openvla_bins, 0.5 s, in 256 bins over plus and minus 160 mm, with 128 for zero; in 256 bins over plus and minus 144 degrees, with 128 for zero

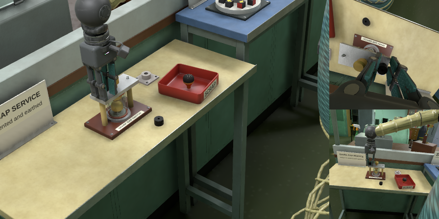R -161 -54 1452, 5 82 57, -61 48 -63, 24. Base. Camera 918, -6 -82 -58

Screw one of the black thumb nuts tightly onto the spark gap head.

117 130 124 131 170 157 0 128 128 128
